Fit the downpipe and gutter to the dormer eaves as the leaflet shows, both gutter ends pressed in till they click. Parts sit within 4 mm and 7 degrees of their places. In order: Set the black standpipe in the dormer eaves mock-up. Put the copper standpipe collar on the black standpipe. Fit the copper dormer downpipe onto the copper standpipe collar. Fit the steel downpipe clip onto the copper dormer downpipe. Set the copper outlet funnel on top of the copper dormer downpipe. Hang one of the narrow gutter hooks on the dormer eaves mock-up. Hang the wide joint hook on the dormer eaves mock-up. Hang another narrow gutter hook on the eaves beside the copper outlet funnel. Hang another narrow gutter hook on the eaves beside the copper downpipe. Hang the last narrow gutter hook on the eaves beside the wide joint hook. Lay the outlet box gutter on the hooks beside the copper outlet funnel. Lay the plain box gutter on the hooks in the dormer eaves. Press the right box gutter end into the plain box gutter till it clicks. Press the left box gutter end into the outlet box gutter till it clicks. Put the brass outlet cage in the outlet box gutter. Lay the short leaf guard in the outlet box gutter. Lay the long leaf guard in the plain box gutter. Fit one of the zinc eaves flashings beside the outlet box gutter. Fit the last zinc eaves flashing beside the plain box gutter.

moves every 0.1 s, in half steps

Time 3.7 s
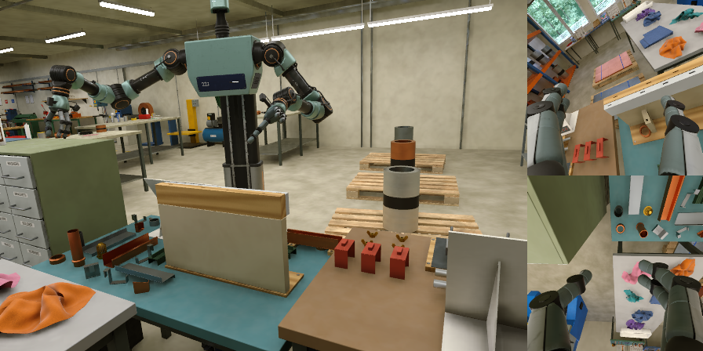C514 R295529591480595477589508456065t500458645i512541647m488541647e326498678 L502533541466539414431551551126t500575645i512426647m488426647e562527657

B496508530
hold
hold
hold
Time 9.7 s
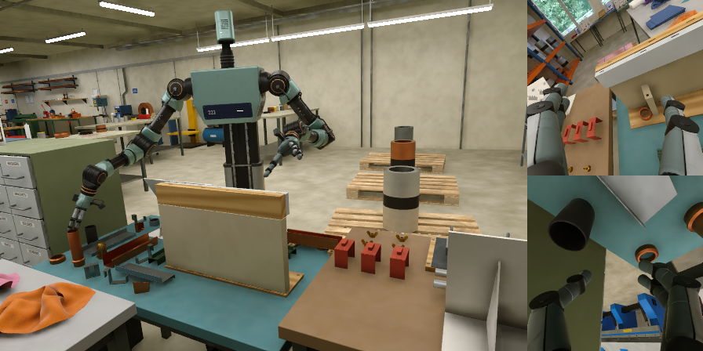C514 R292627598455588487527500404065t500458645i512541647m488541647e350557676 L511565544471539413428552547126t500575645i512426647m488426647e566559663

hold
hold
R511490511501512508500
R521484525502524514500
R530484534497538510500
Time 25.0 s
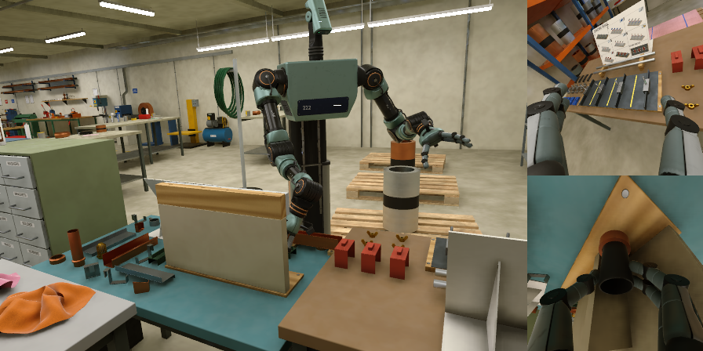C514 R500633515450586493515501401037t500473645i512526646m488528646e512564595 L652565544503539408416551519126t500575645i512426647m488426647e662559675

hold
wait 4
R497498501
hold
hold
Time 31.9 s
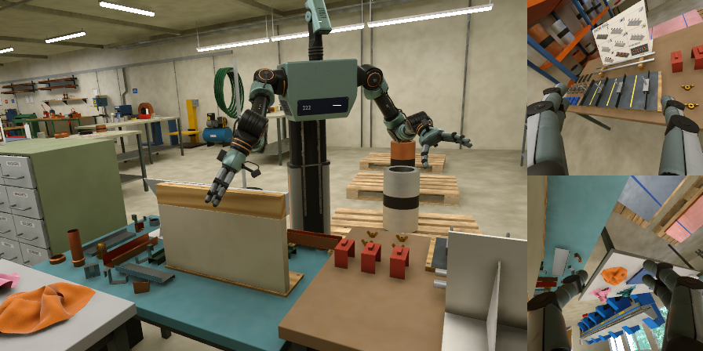C514 R459572479448581472510473404077t500452646i512547646m488547647e487545573 L652565544503539408416552519126t500575645i512426647m488426647e662559675

R478504507503502508500
R481504506503502508500
R488500505
R495498504499500502500
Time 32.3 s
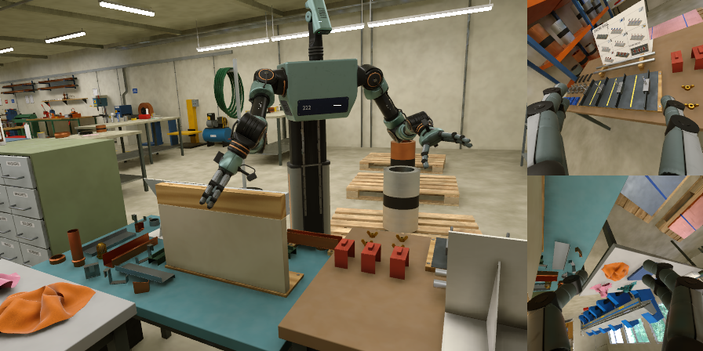C514 R456573480445579474510475404077t500452646i512547646m488547647e487545573 L652565544503539408416552519126t500575645i512426647m488426647e662559675

hold
hold
B500499500
B499495500
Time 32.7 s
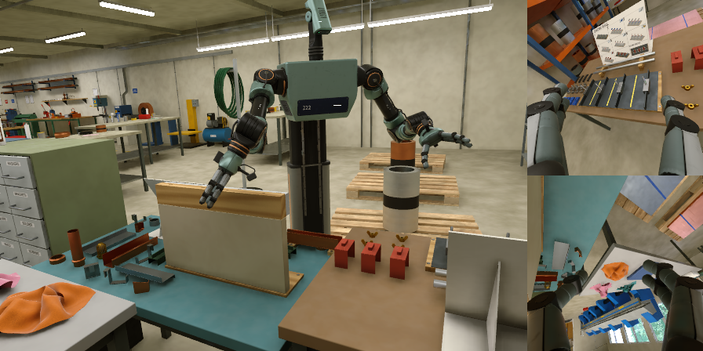C514 R456573480444579473510475404077t500452646i512547646m488547647e486546573 L652565544503539408416551519126t500575645i512426647m488426647e662559675

B496488500
B493480500
B490471501
B487462501
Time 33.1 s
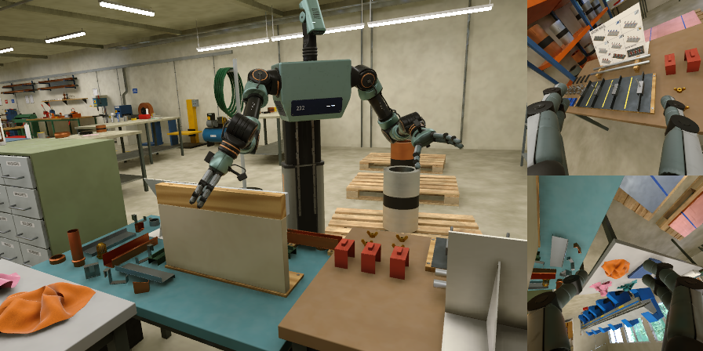C514 R447573481444579473510475404077t500452646i512547646m488547647e479546574 L643565545503539408416551519126t500575645i512426647m488426647e654559676

B485455501
B483449500
B481444501
B479438501
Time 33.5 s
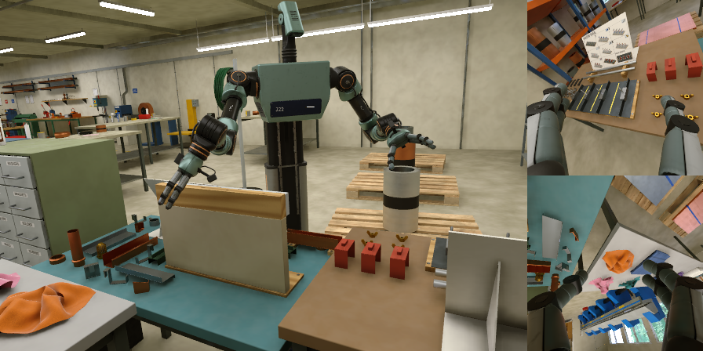C514 R425573484444579473511475404077t500452646i512547646m488547647e458546577 L620565549503539408416551519126t500575645i512426647m488426647e633559679

B478434501
B478433501
B477432501
B477430501
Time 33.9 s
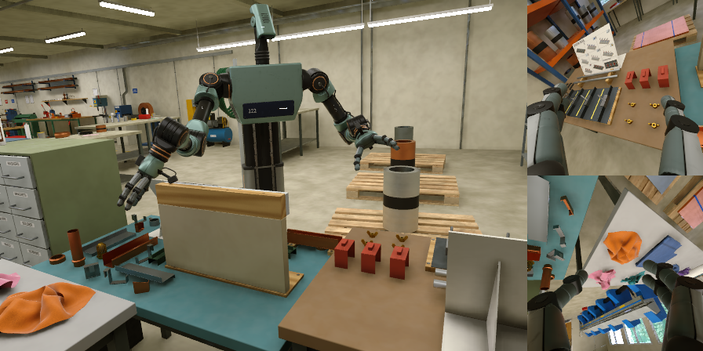C514 R395573488445579473511475404077t500452646i512547646m488547647e429546581 L591565553504539408416552518126t500575645i512426647m488426647e604559683

B477431501
B477432501
B478437501
B480439500
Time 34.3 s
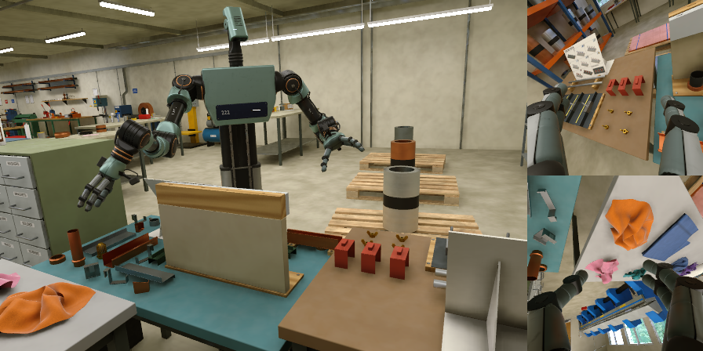C514 R366573491445579473511475404077t500452646i512547646m488547647e400546584 L562564557504539408416552518126t500575645i512426647m488426647e574559687

B482446500
B484451501
B486457501
B489465501
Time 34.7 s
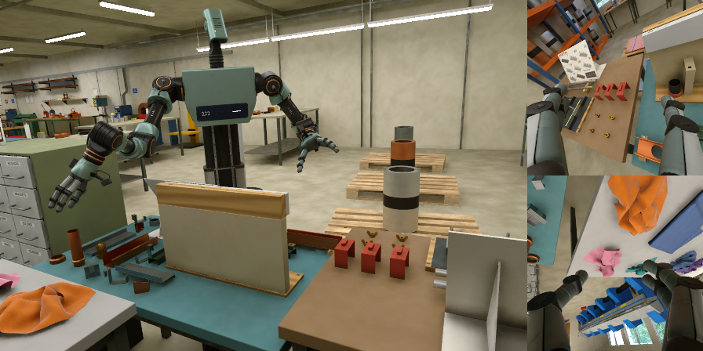C514 R346573493445579473511475404077t500452646i512547646m488547647e378545587 L541564559504539408416552518126t500575645i512426647m488426647e552559690

B491474500
B493482500
B496491500
hold
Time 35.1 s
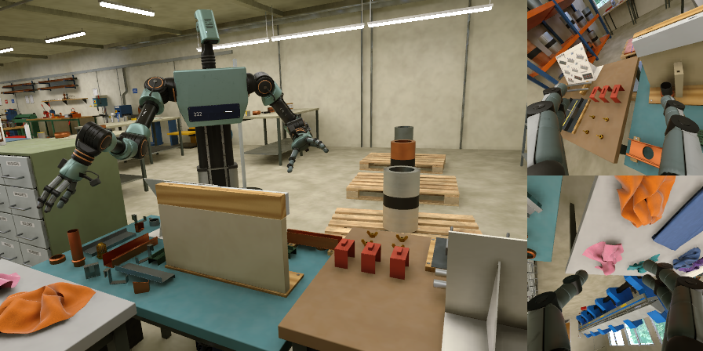C514 R339573495445579473511475404077t500452646i512547646m488547647e369545588 L534564561504539408416552518126t500575645i512426647m488426647e544559691

hold
hold
hold
hold
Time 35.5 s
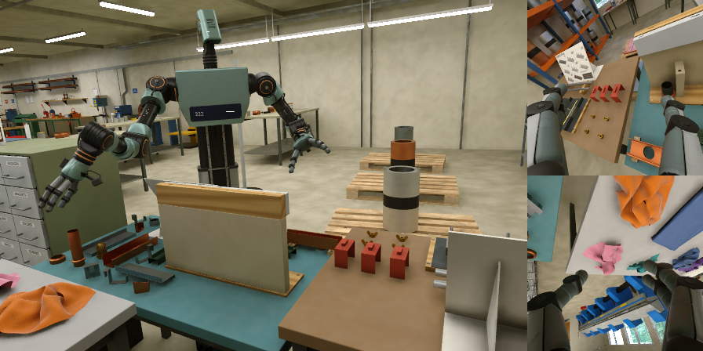C514 R341573494445579473511475404077t500452646i512547646m488547647e370546588 L536565560504539408416551518126t500575645i512426647m488426647e544559692

hold
hold
hold
R498500504
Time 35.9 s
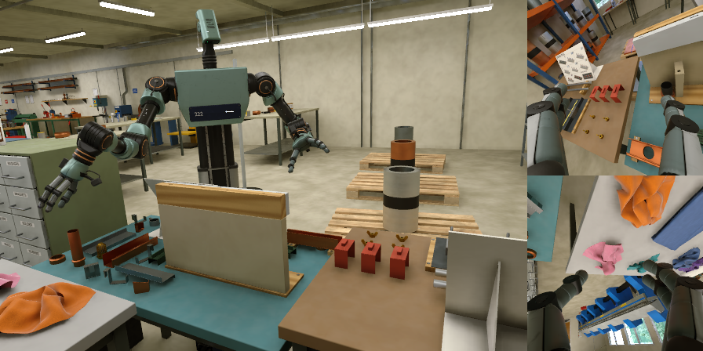C514 R340573495445579473511475404077t500452646i512547646m488547647e369546588 L535565561504539408416552518126t500575645i512426647m488426647e544559692

R485510512499502497500
R467524523
R445540539497504494500
R432550552496506491500
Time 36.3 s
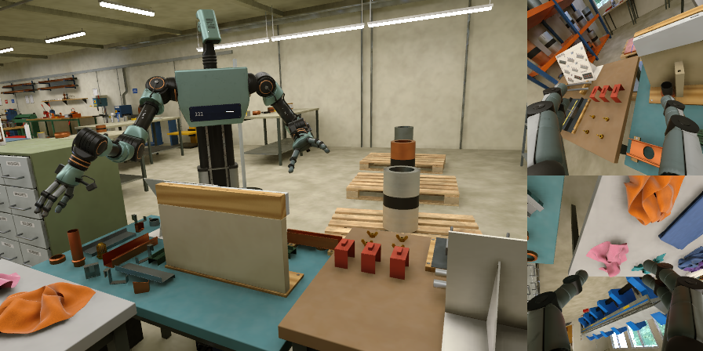C514 R332580500447580473508473404077t500452646i512547646m488547647e363549592 L535565561504539408416551518126t500575645i512426647m488426647e544559692

R422556565498504492500
R418558574499502493500
R424556580500500491500
R427558586502496492500
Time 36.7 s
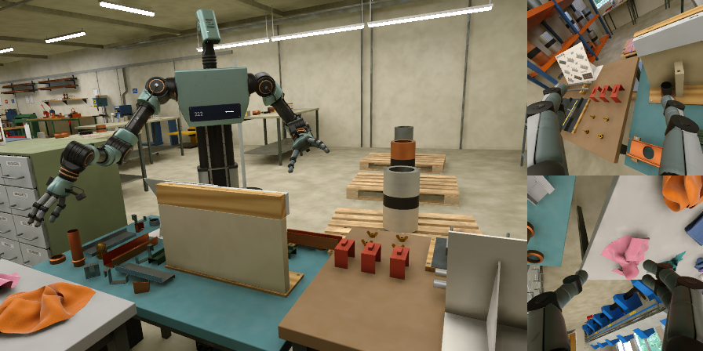C514 R318591513450583473506472404077t500452646i512547646m488547647e345552608 L535565561504539408416552518126t500575645i512426647m488426647e544559692

R436558591507492495500
R442558594511490497500
R446560598514488496500
R451560596516486495500
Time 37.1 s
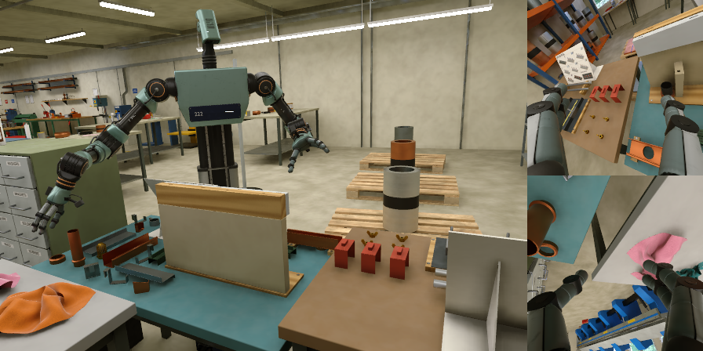C514 R304605534455586476513480403077t500452646i512547646m488547647e328548626 L535565561504539408416552518126t500575645i512426647m488426647e544559691

R452560599517484493500
R452558599518486491500
R450554595520488488500
R445554595521490486500
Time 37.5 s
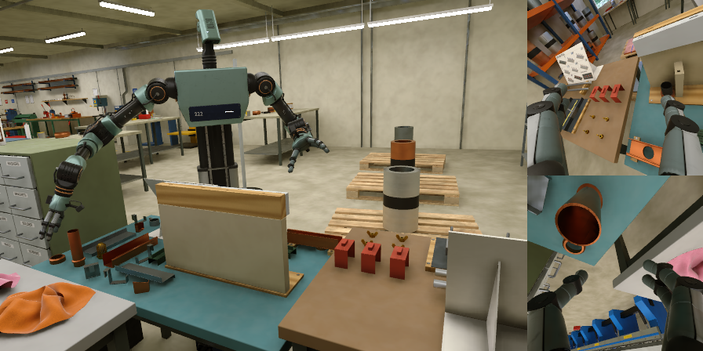C514 R294618555463592484522492403077t500452646i512547646m488547647e316537637 L535565561504539408416552518126t500575645i512426647m488426647e544559691

R440556593518494483500
R438560583514496482500
R450566569509496487500
R467572555508494493500
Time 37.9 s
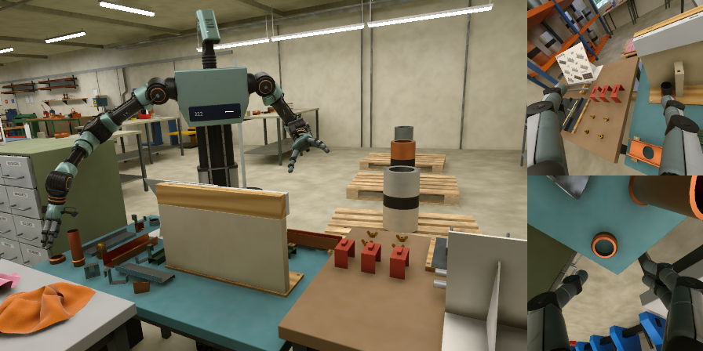C514 R282632570474596492525498403077t500452646i512547646m488547647e313533641 L535565561504539408416552518126t500575645i512426647m488426647e544559691

R487558538505496496500
R498536521504496497500
R501516512
hold
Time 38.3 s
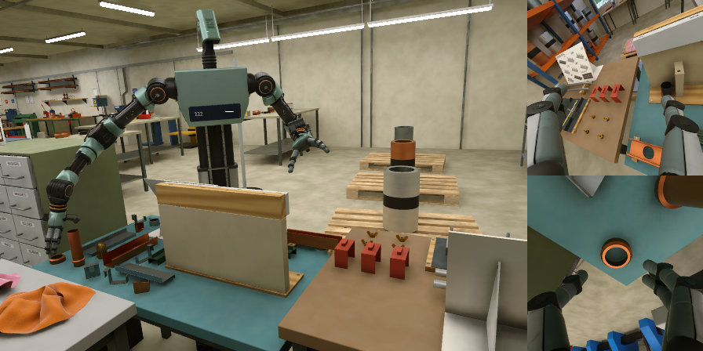C514 R281639574475597493527500404077t500452646i512547646m488547647e317540642 L535565561504539408416552518126t500575645i512426647m488426647e544559691

R501498503
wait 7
R503498504
hold
hold
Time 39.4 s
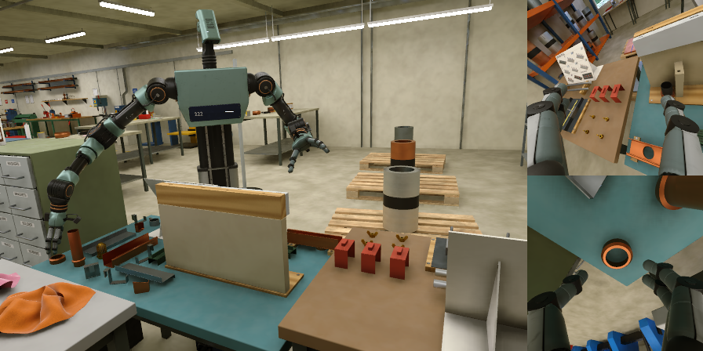C514 R282639575475597493527500404077t500452646i512547646m488547647e317540642 L535565561504539408416552518126t500575645i512426647m488426647e544559691

hold
R503514499t500503500i500498500m500498500
R504532500497500501500t500512499i500491500m500491500
R506544501t500503500i500497500m500498500
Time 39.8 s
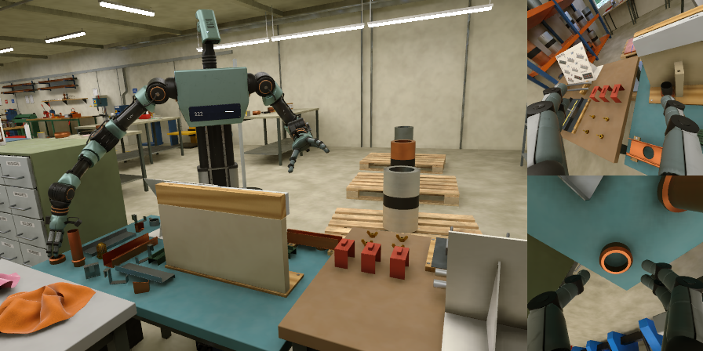C514 R282644574475597493527500404067t500458645i512543646m488543647e320543641 L535565561504539408416552518126t500575645i512426647m488426647e544559691

R504542502t500513499i500489500m500489500
R502534501t500497500i500501500m500501500
R502526501m500501500
hold
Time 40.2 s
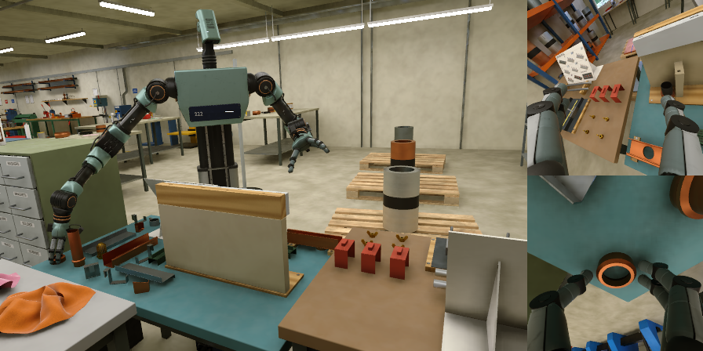C514 R282651574475597492527500404065t500458645i512541646m488541647e325549638 L535565561504539408416552518126t500575645i512426647m488426647e544559691

R501502503
hold
R501498503t500504500i500496500m500496500
Rt500505500i500495500m500495500
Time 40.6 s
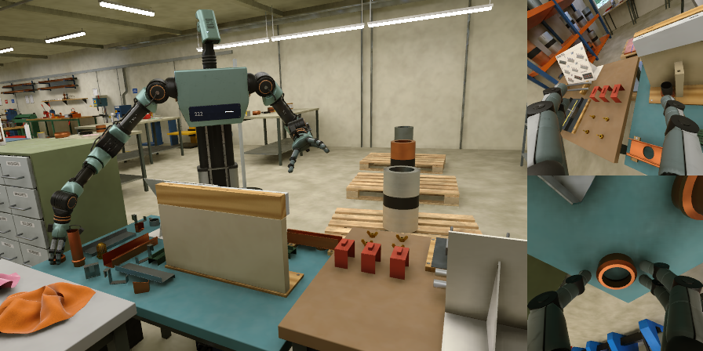C514 R282651574475596492527499404065t500458645i512541646m488541647e325549638 L535565561504539408416552518126t500575645i512426647m488426647e544559691

Ri500495500
Rt500505500i500495500m500495500
Rt500505500i500495500m500495500
Rt500505500i500495500m500495500
Rt500505500i500495500m500495500
Rt500499500i500495500m500500499
Rt500509499i500494499m500493499
Rt500519495i500487497m500485497
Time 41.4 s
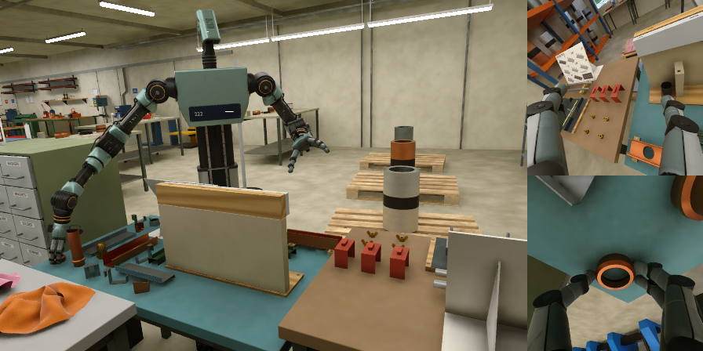C514 R282651574475597492527499404052t500464645i512533647m488535646e326549638 L535565561504539408416552518126t500575645i512426647m488426647e544559691

Rt500529491i500481495m500479495
hold
Ri500480495m500478495
hold
Ri500479495
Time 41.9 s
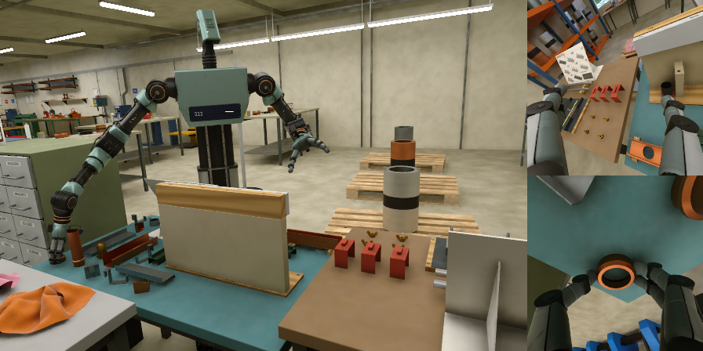C514 R282651574475596492527499404049t500467645i512532646m488534646e326549638 L535565561504539408416552518126t500575645i512426647m488426647e544559691

hold
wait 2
R499492502
R499474502
R499458502
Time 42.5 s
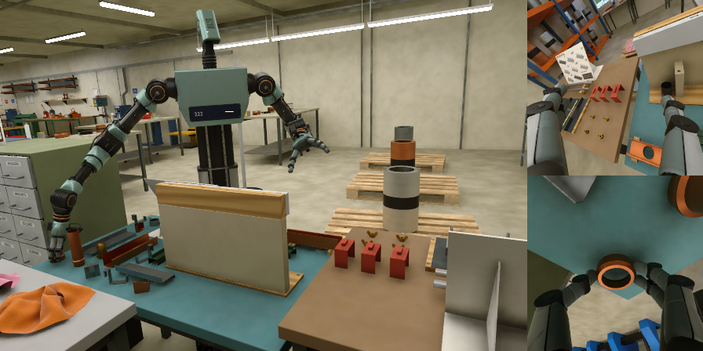C514 R282648574475596492527499404049t500467645i512532646m488534646e324548639 L535565560504539408416552518126t500575645i512426647m488426647e544559691

R502456501500500500500
R503464504
R502478501
hold
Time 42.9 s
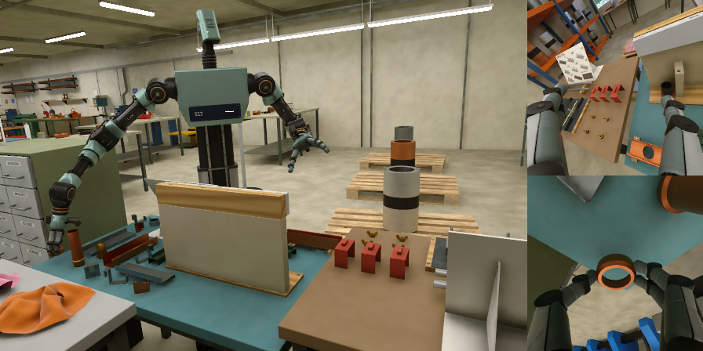C514 R282642574475596493527500404049t500467645i512532646m488534646e319542642 L535565561504539408416552518126t500575645i512426647m488426647e544559691

hold
hold
R492480489502500496500
R483460473503500490500
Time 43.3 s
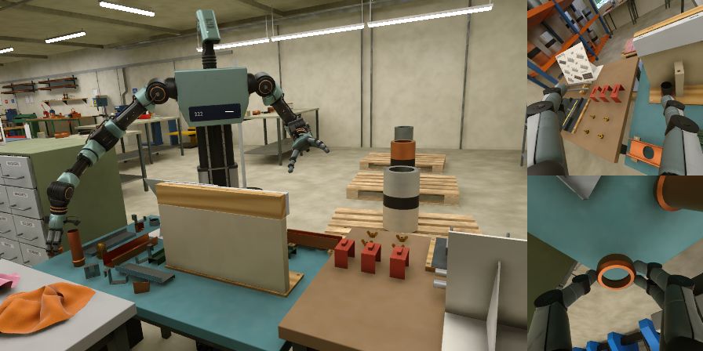C514 R282641573476597493527500404049t500467645i512532646m488534646e319542641 L535565561504539408416552518126t500575645i512426647m488426647e544559691

R484442449500502487500
R497438433496504486500
R515436420494506490500
R528440417492508494500
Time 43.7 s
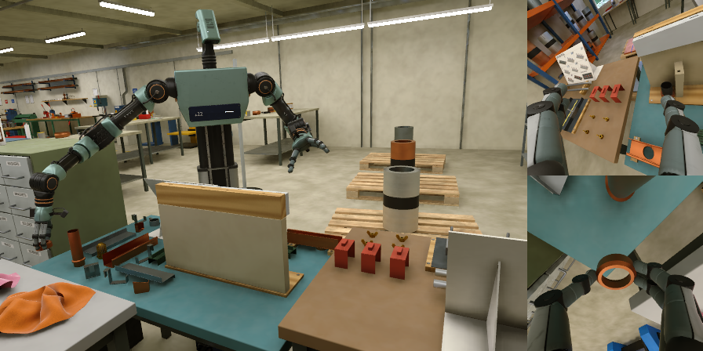C514 R282628558485598492524495403049t500467645i512532646m488534646e319539632 L535565561504539408416552518126t500575645i512426647m488426647e544559691

R537442413488506501500
R539446414485502508500
R534454423479502518500
R527458433474502523500
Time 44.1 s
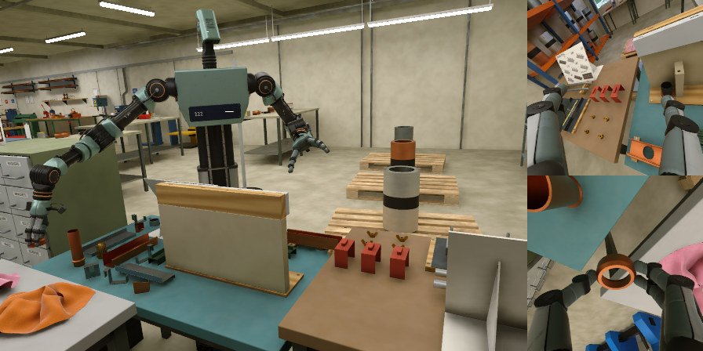C514 R289618540477595480522485404049t500467645i512532646m488534646e321540626 L535565560504539408416552518126t500575645i512426647m488426647e544559691

R518468453475504518500
R512476468481506510500
R507486483
R504492493496502500500
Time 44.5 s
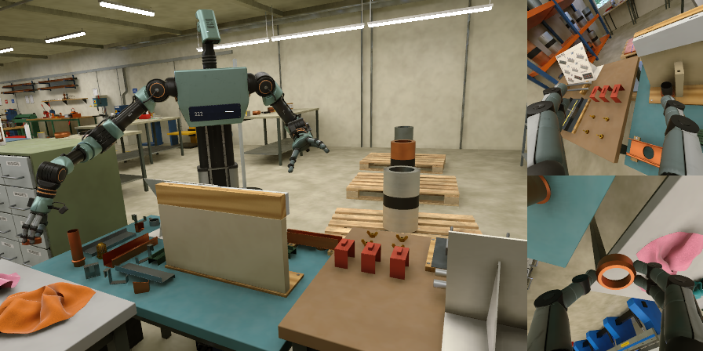C514 R291613534470591471520476405049t500467645i512532646m488534646e322542627 L535565561504539408416552518126t500575645i512426647m488426647e544559691

hold
hold
B500501501
B503507509
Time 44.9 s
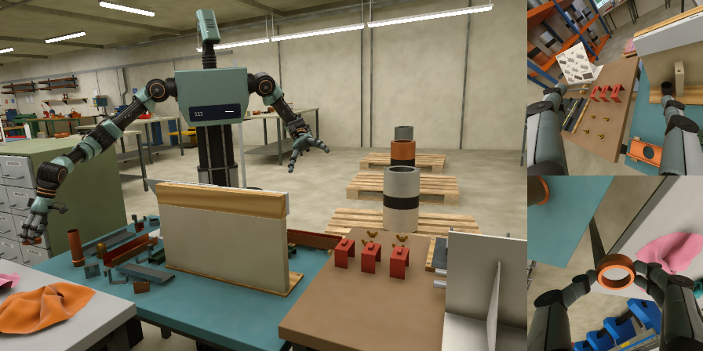C514 R291614533470591470520476405049t500467645i512532646m488534646e322541627 L535564561504539408416552518126t500575645i512426647m488426647e544559691

B508519523
B514533540
B518546554
B520554564
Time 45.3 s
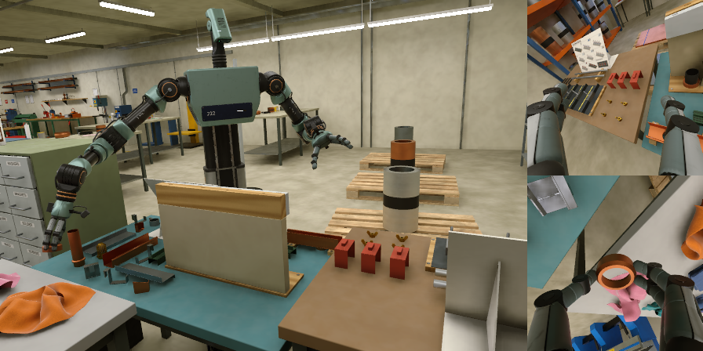C514 R326614513475591467532476408049t500467645i512532646m488534646e340541614 L564564571516539409415552507126t500575645i512426647m488426647e555559700

B521558570
B521557569
B520552563
B517544554
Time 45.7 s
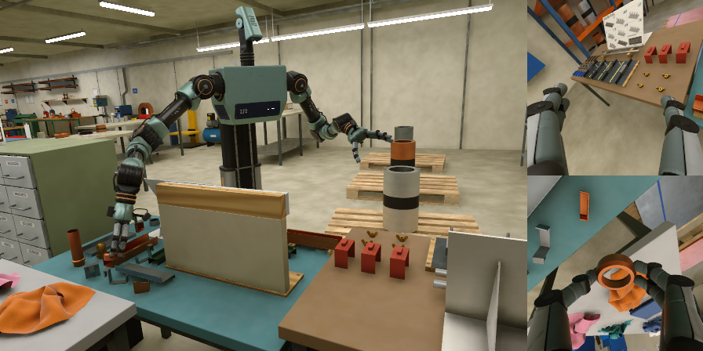C514 R385613492481591463549476416049t500467645i512532646m488534646e380541592 L608565595533539414415551491126t500575645i512426647m488426647e573559720

B512532539
B507519524
hold
hold
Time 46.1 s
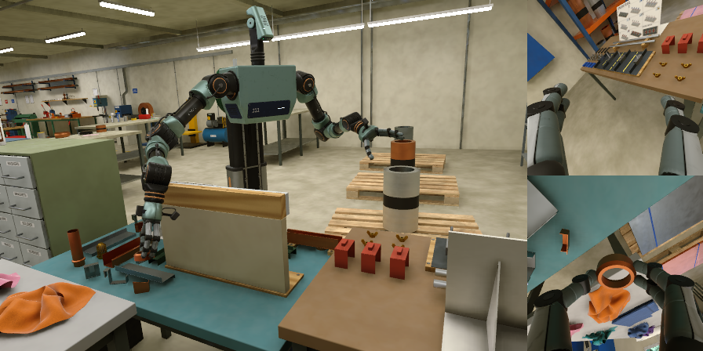C514 R403613489483591461554476419049t500467645i512532646m488534646e396541587 L620565604538539416415551486126t500575645i512426647m488426647e579559729

hold
hold
hold
hold
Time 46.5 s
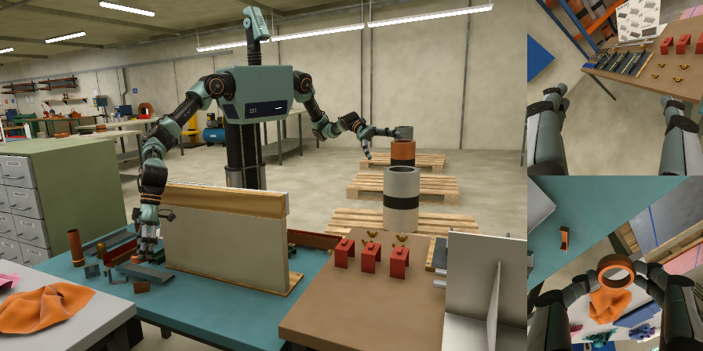C514 R402614488483591462554476419049t500467645i512532646m488534646e396541586 L619565603538539416415552486126t500575645i512426647m488426647e578559728

hold
hold
hold
hold
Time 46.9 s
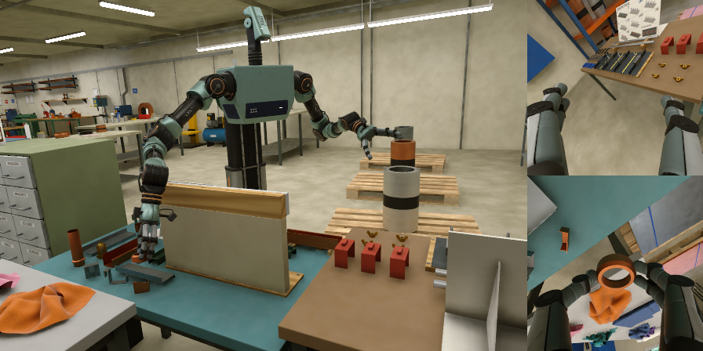C514 R402614488483591462554476419049t500467645i512532646m488534646e396541587 L619564603538539416416552486126t500575645i512426647m488426647e579559728

R518494493499502498500
R538488483499502496500
R563482472499502493500
R579474464498504491500
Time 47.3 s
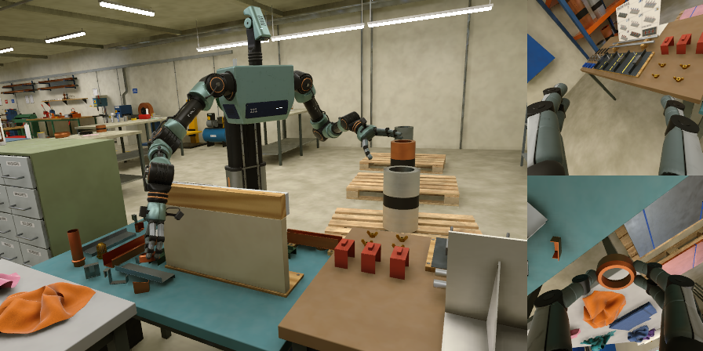C514 R409612485486591461552474419049t500467645i512532646m488534646e401544584 L619565603538539416415552486126t500575645i512426647m488426647e579559728

R597466457498504491500
R606458454498502491500
R613452456498500491500
R609448462498500491500
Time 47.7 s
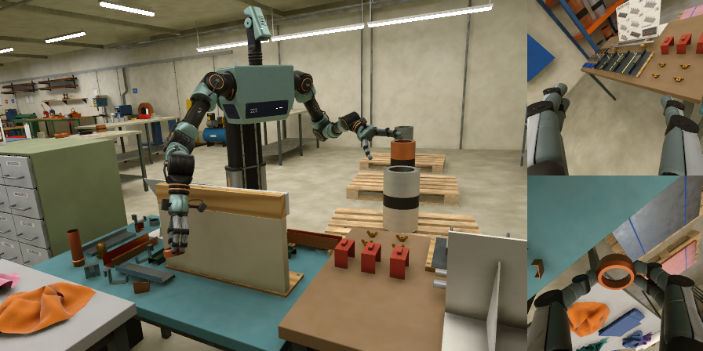C514 R433603474491591460549469418049t500467645i512532646m488534646e417548576 L619565603538539416415552486126t500575645i512426647m488426647e579559728

R609442465498500491500
R607438469498500491500
R607436474499500493500
R605434478499498493500
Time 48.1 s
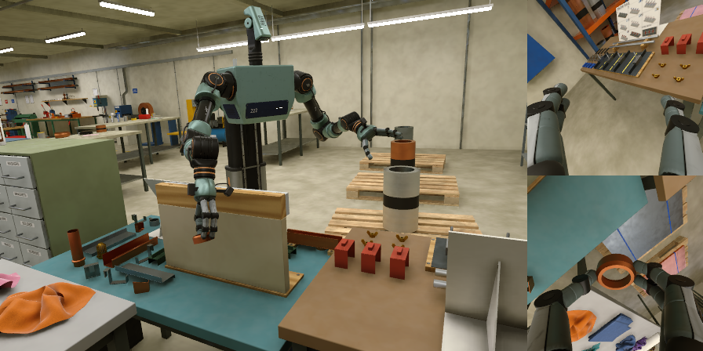C514 R453593468496591460547466418049t500467645i512532646m488534646e433546568 L619565603538539416416552486126t500575645i512426647m488426647e579559728

R606430483
R605428487499498496500
R605426494499500496500
R607426498497500497500
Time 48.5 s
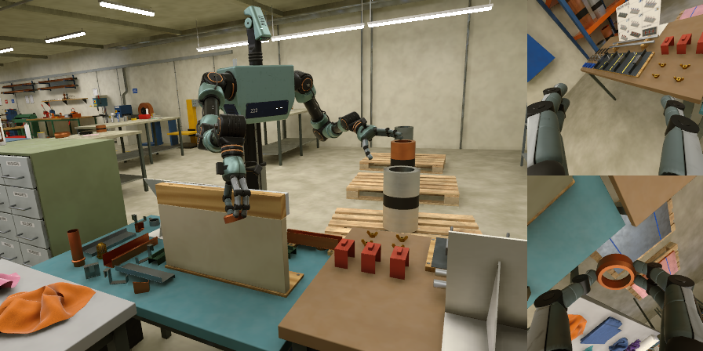C514 R478576465500591459546464419049t500467645i512532646m488534646e450540563 L619565603538539416416552486126t500575645i512426647m488426647e579559728

R607430506
R605436513499500498500
R612448523497502500500
R612464533497504503500
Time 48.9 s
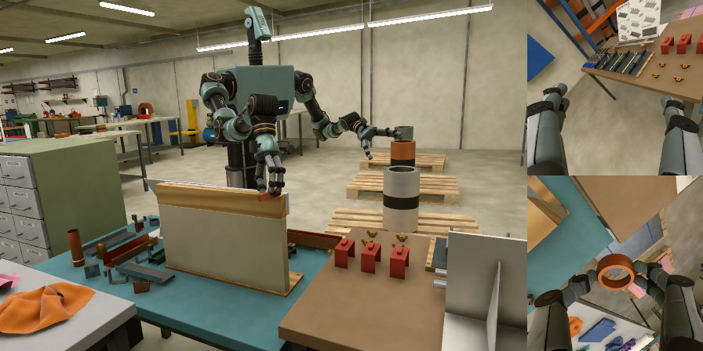C514 R501565468500591458545463419049t500467645i512532646m488534646e466534562 L619565603538539416416552486126t500575645i512426647m488426647e579559728

R613490543497506503500
R608514552497506503500
R594542561497506503500
R579560564498504504500
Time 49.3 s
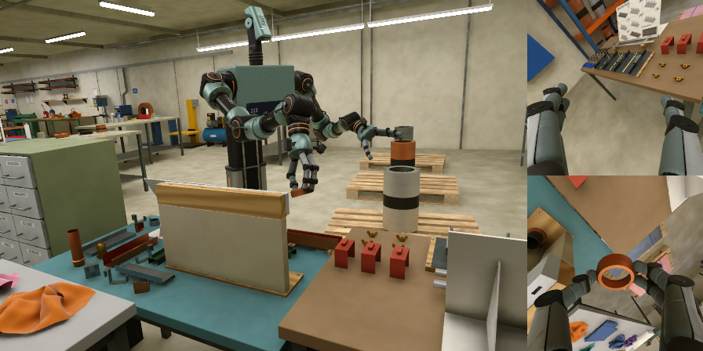C514 R522569479496590456543462418049t500467645i512532646m488534646e481534569 L619565603538539416415551486126t500575645i512426647m488426647e579559728

R561580571501504504500
R541586573502506506500
R515592574506508508500
R493592569510508512500
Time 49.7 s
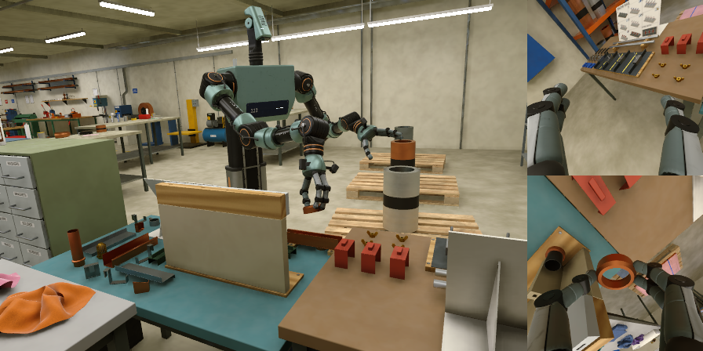C514 R529588493489591459541467415049t500467645i512532646m488534646e487542579 L619565603538539416415551486126t500575645i512426647m488426647e579559728

R471594567515510514500
R457588563515512514500
R444584561513514515500
R439576558514514517500
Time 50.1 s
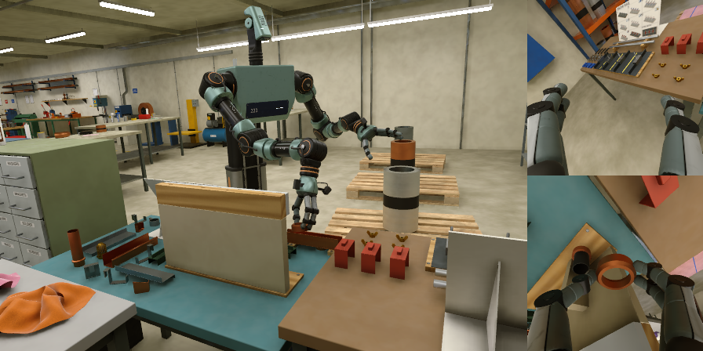C514 R520607506476592470536480409049t500467645i512532646m488534646e486550586 L619565603538539416415551486126t500575645i512426647m488426647e579559728

R430574560516514518500
R427568557513514518500
R427564547511514517500
R434552530509510513500
